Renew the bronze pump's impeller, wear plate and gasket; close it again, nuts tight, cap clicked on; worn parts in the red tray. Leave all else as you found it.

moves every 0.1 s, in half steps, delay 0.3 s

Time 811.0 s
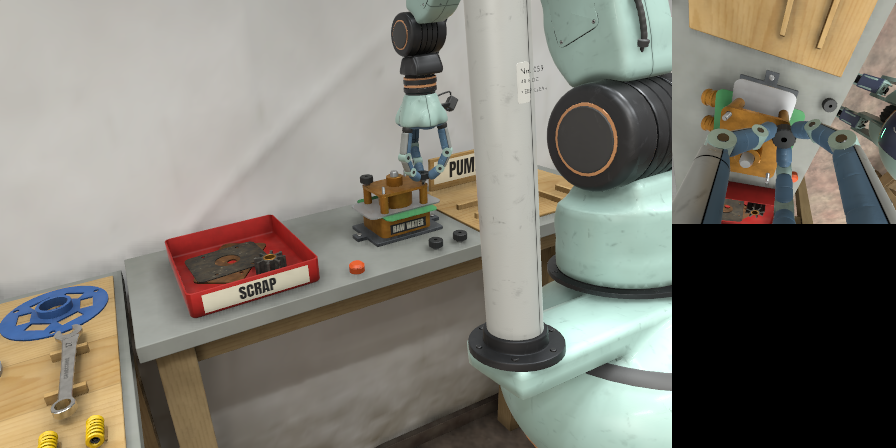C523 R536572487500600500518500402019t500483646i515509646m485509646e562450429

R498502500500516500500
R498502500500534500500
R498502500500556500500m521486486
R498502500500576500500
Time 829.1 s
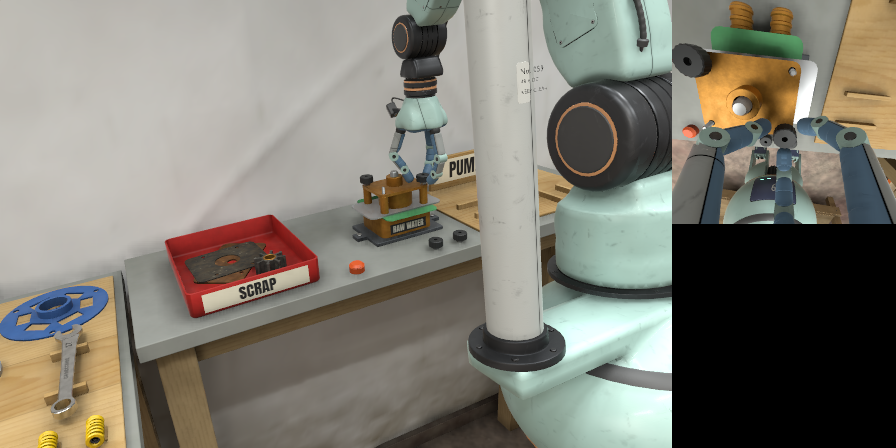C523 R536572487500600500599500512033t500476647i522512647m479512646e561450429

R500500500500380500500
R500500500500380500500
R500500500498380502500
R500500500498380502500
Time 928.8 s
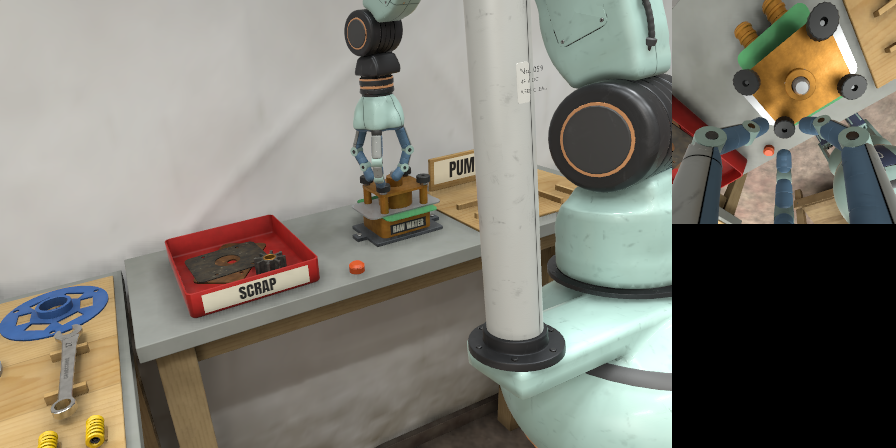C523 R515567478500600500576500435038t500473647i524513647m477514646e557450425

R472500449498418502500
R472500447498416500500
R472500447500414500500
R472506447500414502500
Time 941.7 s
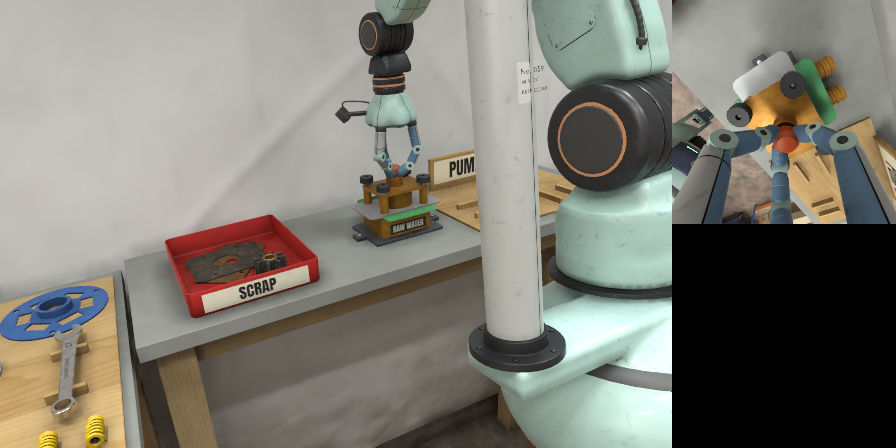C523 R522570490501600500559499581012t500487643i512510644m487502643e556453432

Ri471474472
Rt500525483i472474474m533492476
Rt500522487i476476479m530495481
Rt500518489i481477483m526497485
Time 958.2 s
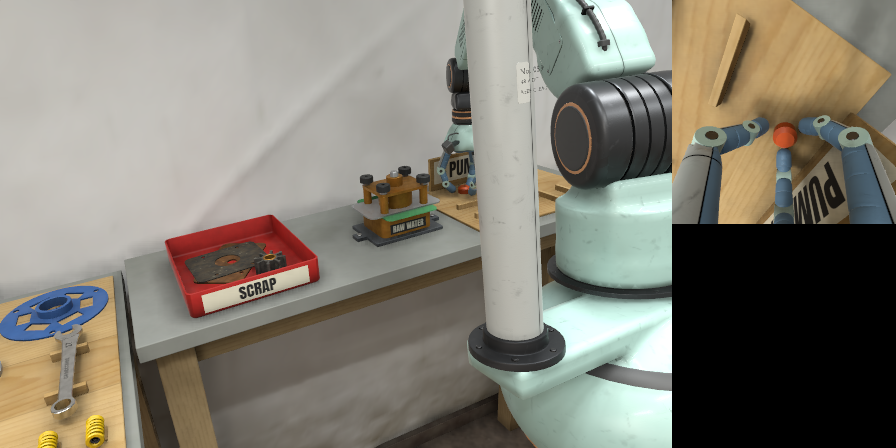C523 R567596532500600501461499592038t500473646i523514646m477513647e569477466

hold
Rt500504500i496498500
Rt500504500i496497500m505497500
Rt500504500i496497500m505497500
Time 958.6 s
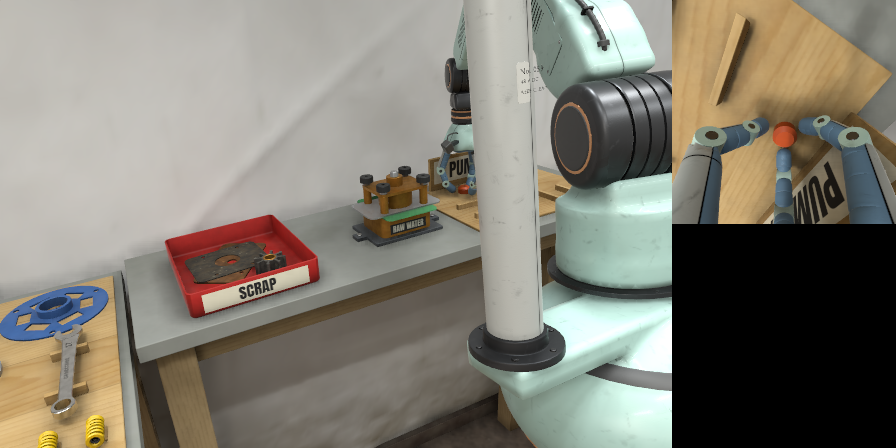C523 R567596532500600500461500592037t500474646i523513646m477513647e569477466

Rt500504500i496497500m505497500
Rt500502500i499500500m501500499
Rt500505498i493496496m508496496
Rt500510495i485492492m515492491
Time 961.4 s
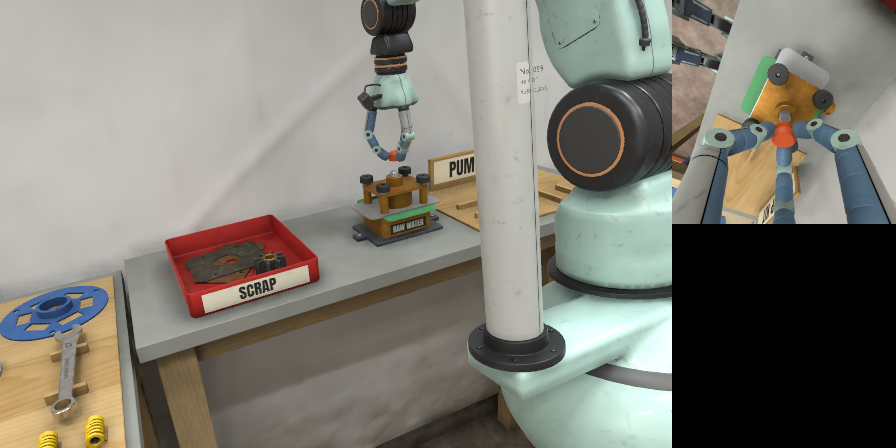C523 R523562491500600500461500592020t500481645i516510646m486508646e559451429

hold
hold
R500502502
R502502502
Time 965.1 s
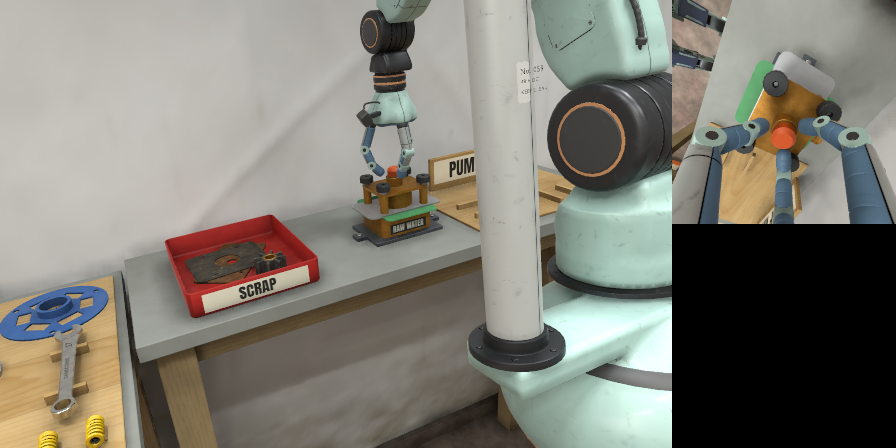C523 R522569491500600500461500592037t500473646i523513646m477513646e557453432

R500482500
R500492500
hold
hold
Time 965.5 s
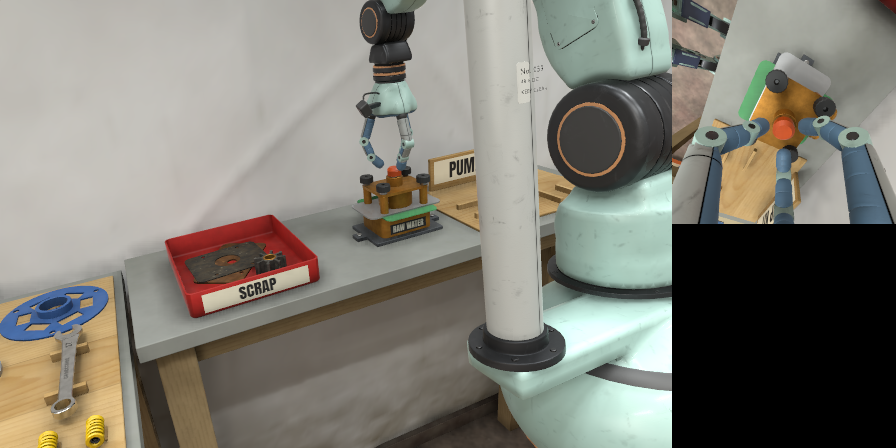C523 R522565491500600500461500592037t500473646i523513646m477513646e558451430

Rt500504500i497498500m504498500
hold
Rt500504500
Rt500504500i497498500m504498500
Rt500504500i497498500m504498500
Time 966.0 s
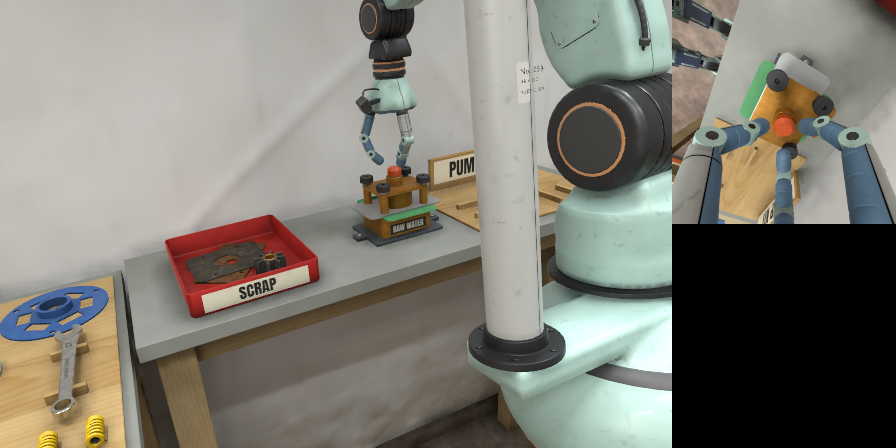C523 R522564491500600500461500592036t500474646i522513646m477513646e558451430

Rt500504500m504498500
Rt500504500i497498500m504498500
Rt500504500i497498500m504498500
Rt500504500i497498500m504498500
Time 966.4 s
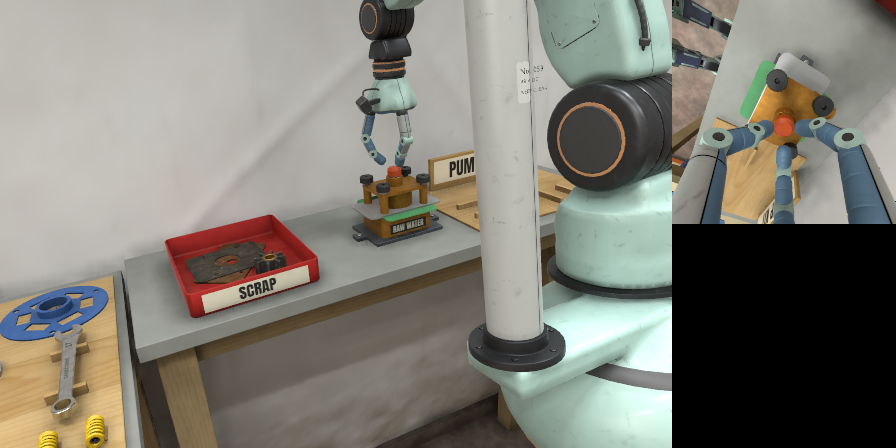C523 R522564491500600500461500592026t500480646i519511646m482510646e558451430

Rt500504500i497498500m504498500
Rt500504500i497498500m504498500
Rt500504500i497498500m504498500
Rt500504500i496498500m504497500
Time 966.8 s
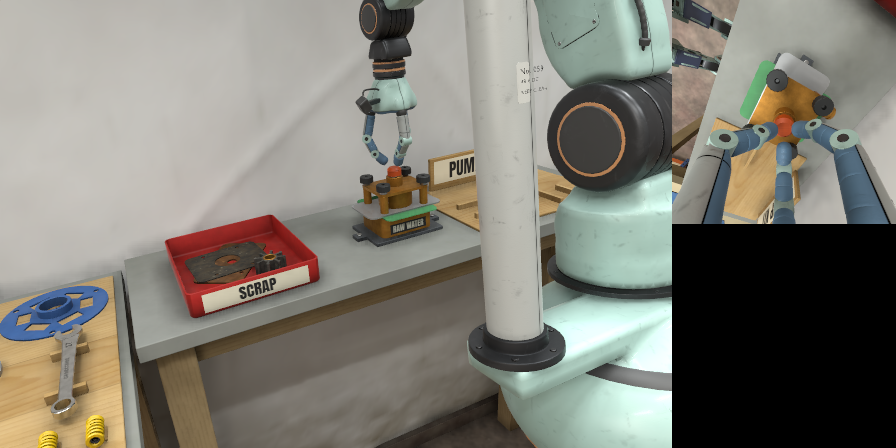C523 R522564491500600500461500592017t500484646i515509646m486508646e558451430

Rt500504500m504497500
Rt500504500i496498500m504497500
Rt500504500i496498500m505497500
Rt500504500i496498500
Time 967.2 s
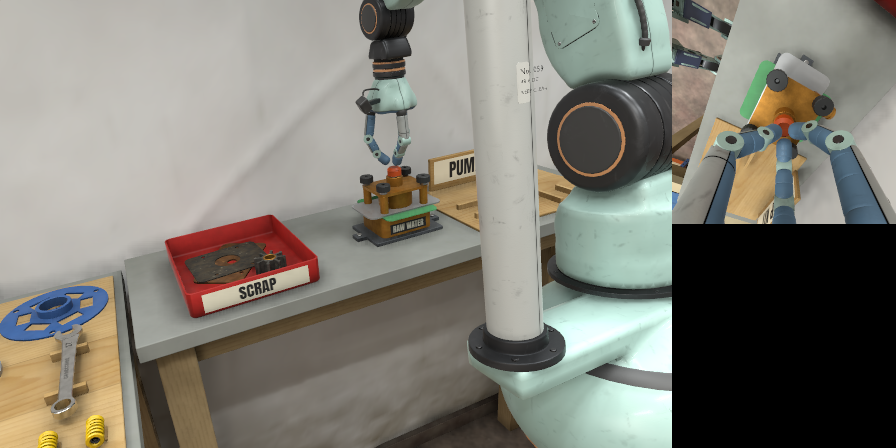C523 R522564491500600500461500592008t500489646i512507646m491506647e558451430

Rt500504500i496498500
Ri496497500
Rt500503499i498498499m505497498
Rt500506497i494497497m508495496
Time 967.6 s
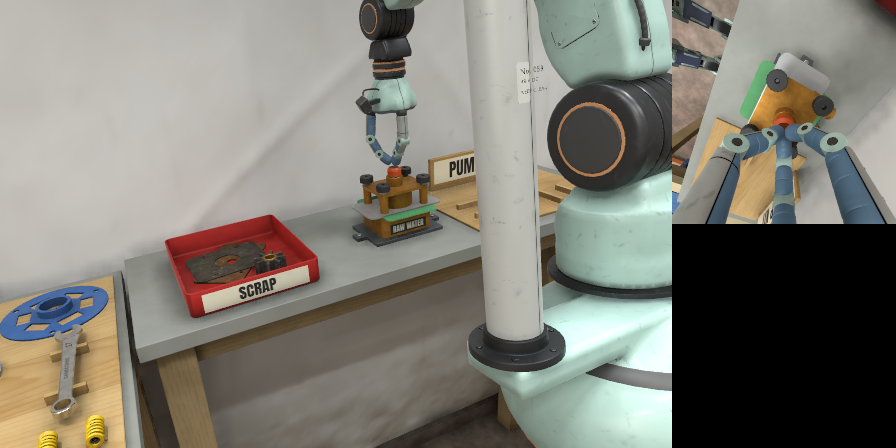C523 R522564491500600500461500592001t500492647i508505647m494504648e558451430

Ri495497497m507496496
hold
Ri495497497m507495496
R498506500
R498512500m507495496
R498516500
R500518498t500505497m506496496
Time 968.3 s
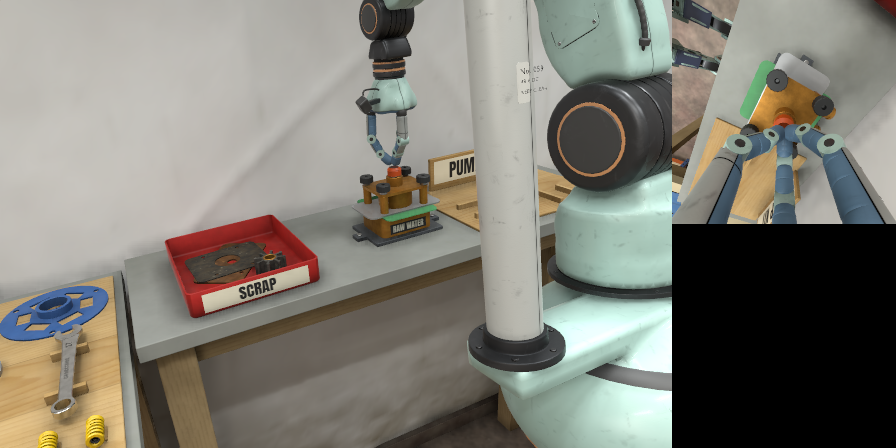C523 R522564491500600500461500592000t500493647i507504647m494504648e558451430

R500524498t500511494i487493492m513492491
R500526498t500524485i472484478m528483476
R500526498t500534474i462478460m539477458
Rt500535472i461478457m540476455
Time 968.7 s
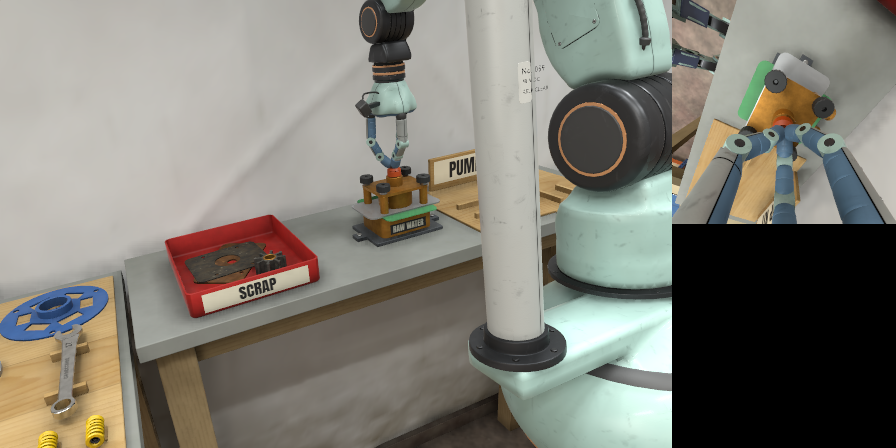C523 R522565491500600500461500592000t500493647i507504647m495504647e558452430

Ri462478458
Rt500533473m539476456
R498522498i463478459m538476457
R498504498t500520484i474484474m527482473
R498480496t500493497i500499494m500498494
R503446488t500474500i520511500m478511500
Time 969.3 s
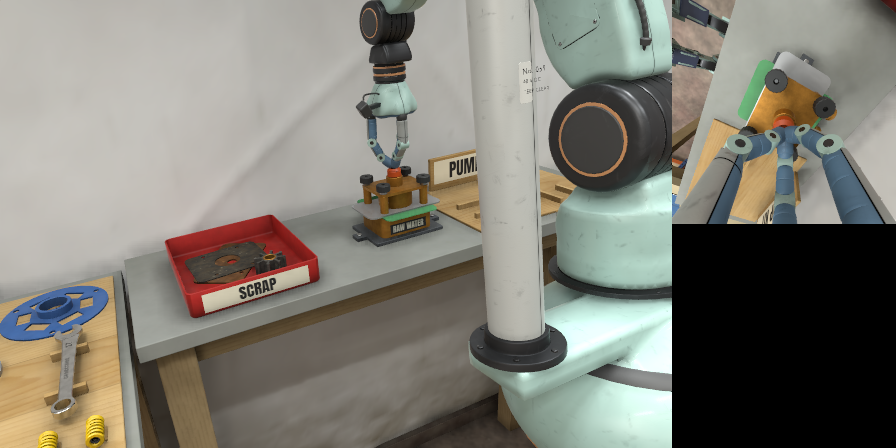C523 R522565491500600500461500592000t500496646i506504646m496504646e558452431

R511424475t500475501i522514502m476513501
R524432450t500479503i520513504
R532448429t500491501
R533458423
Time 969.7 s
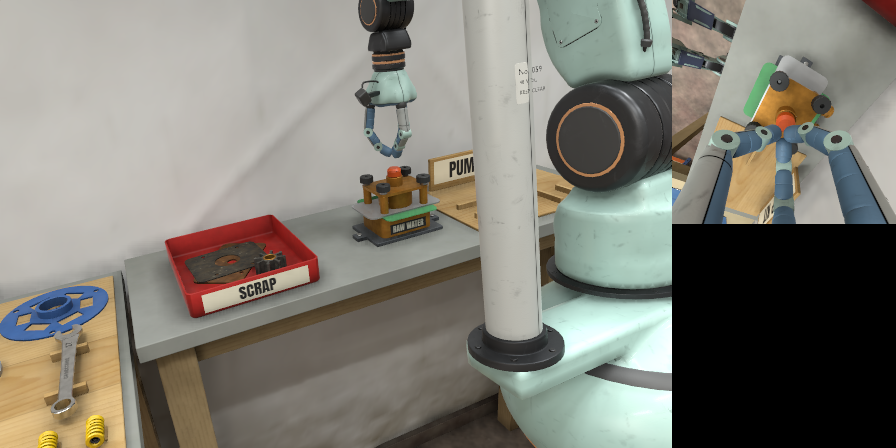C523 R523558489500600500461500592015t500482645i513507644m488507644e559450427

R530464429
R524474446
R516484466
R508494483
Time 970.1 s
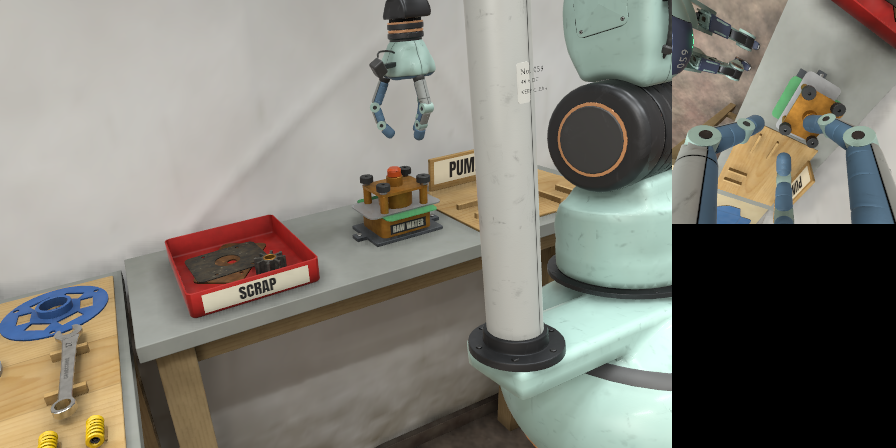C523 R529547474500600500461499592049t500467647i528516647m472516646e569444411

hold
R500500500
hold
Rt500494500i506503500m495503500
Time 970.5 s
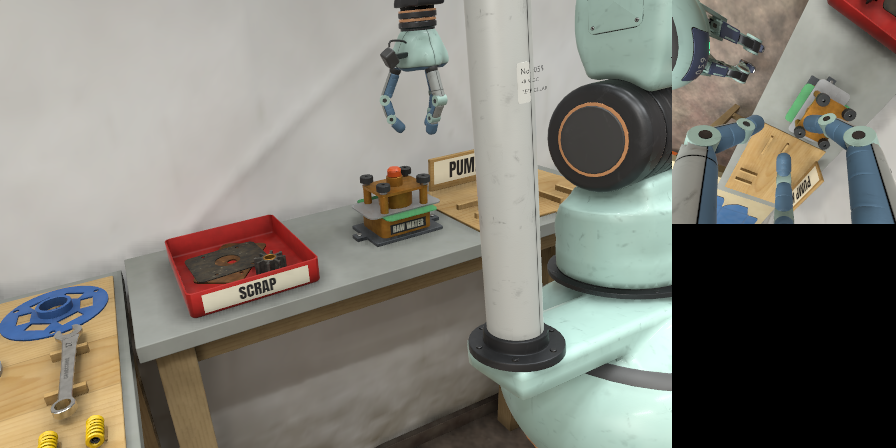C523 R532544468500600500461500592050t500467647i528516647m471516646e574442402

Rt500482500i516509500m485509500
Rt500471500i525515500m475515500
Rt500464500i532518500m468519500
Rt500468500i530517499m470517500
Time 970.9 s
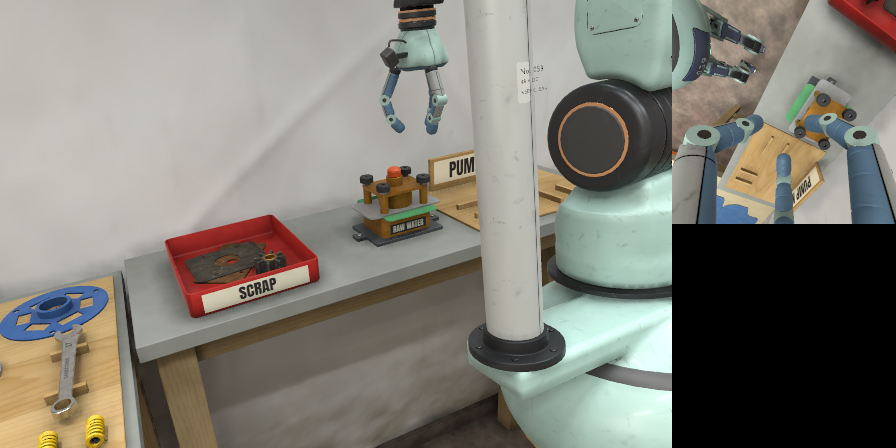C523 R532543468500600500461500592055t500464647i531518647m469517646e574442402

Rm480512499
Rt500490499i510506499
Rt500496500
Rm499500500
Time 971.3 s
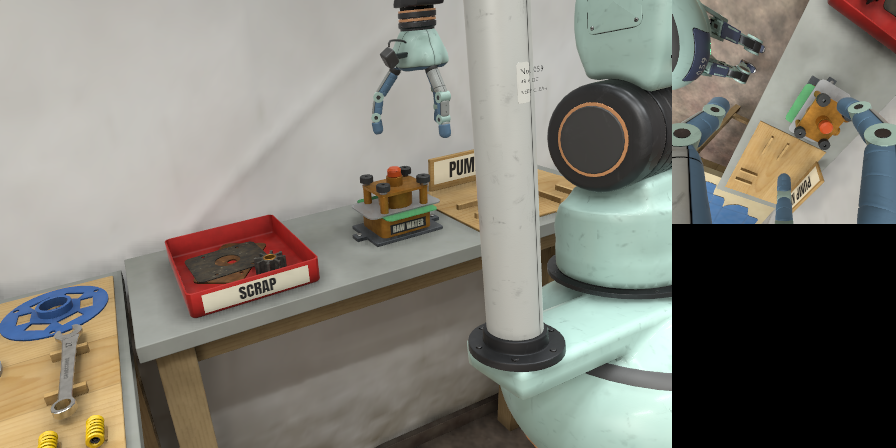C523 R532543468500600500461500592135t500424647i565538647m435538647e574442402

Rt500499500
Rt500501500
hold
hold
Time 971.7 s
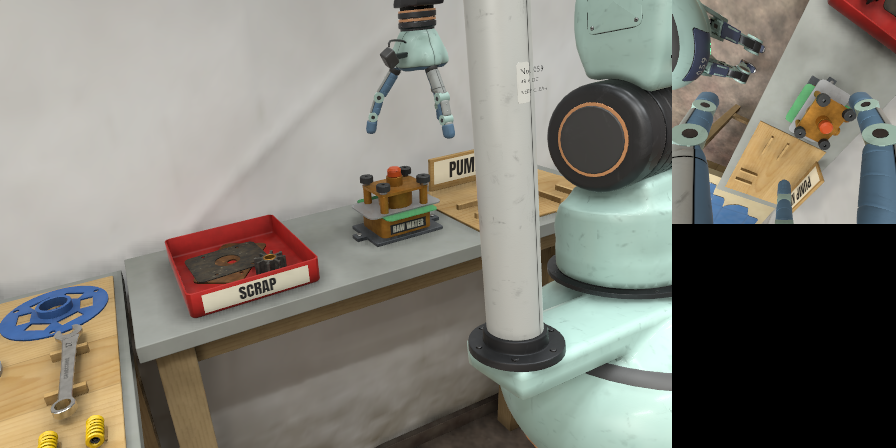C523 R532543468500600500461500592142t500417647i571541647m429541646e574442402

hold
hold
hold
hold
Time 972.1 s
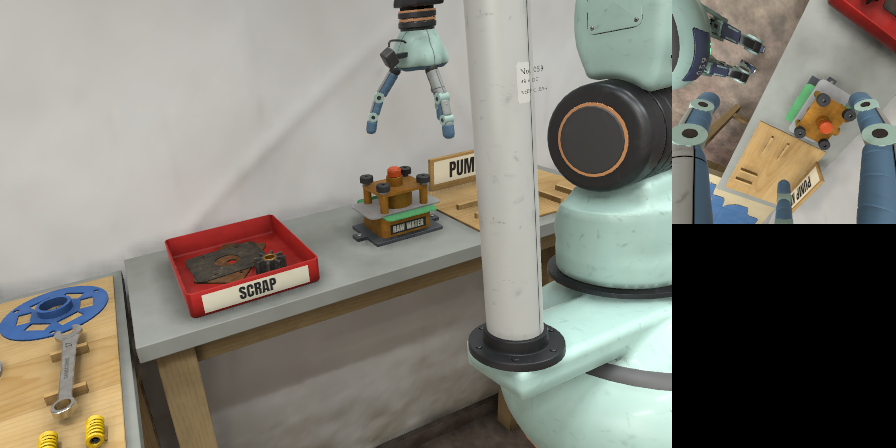C523 R532543468500600500461500592142t500418647i571541647m429541646e574442402

hold
hold
hold
hold
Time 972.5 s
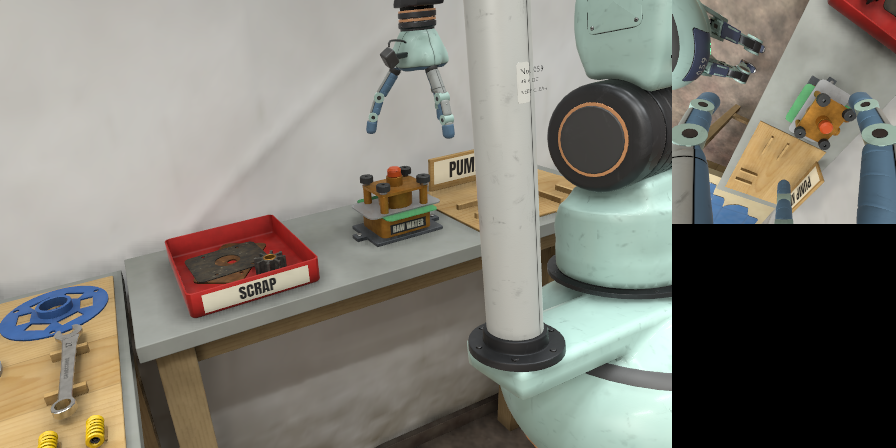C523 R532543468500600500461500592142t500418647i571541647m429541646e574442402

done
